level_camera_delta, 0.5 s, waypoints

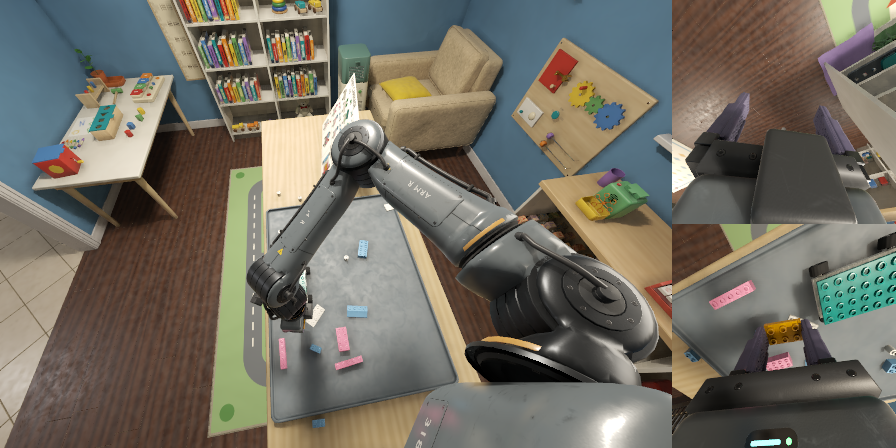R -104 736 149, 0 100 0, 3 0 100, 47. L -389 735 -542, 0 100 0, 58 0 82, 94. Base. Head -55 58. Camera 833, 0 85 53, 100 0 0

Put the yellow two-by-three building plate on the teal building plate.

R478506594500482501490 L500500500500500500500 B500500500
